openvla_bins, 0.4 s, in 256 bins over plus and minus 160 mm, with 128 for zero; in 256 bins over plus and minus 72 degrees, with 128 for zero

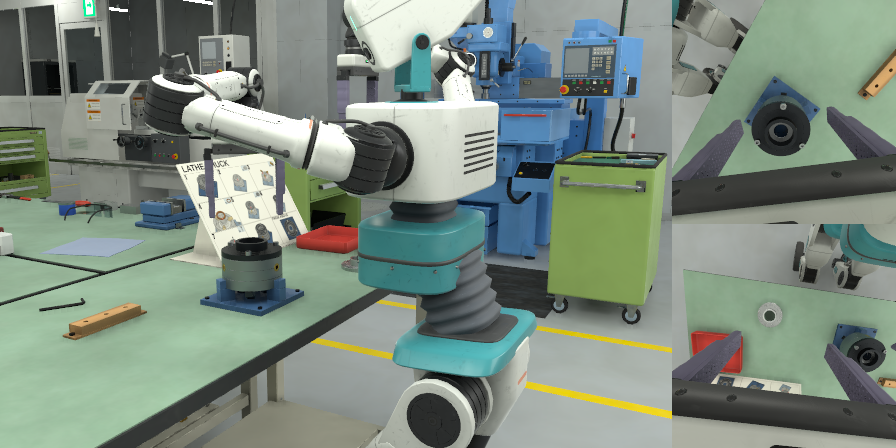R 54 -239 1631, 0 98 20, -50 17 -85, 128. L -186 -29 1391, 0 98 19, -97 5 -23, 128. Base. Camera 1256, 0 -98 -20

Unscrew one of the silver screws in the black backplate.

128 128 128 128 128 128 255 128 157 133 129 153 133 175 128 128 128
